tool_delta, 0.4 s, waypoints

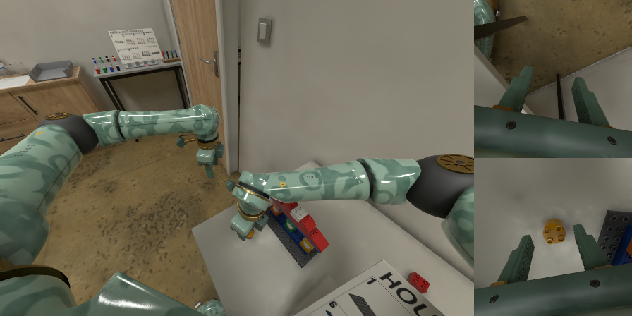R 35 494 186, 0 100 0, 62 0 78, 52. L -90 446 384, 0 100 1, 17 -1 99, 52. Base. Camera 1301, 0 71 70, 100 0 0

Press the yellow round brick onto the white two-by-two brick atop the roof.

R498500512500500499500 L500500500 B500500500
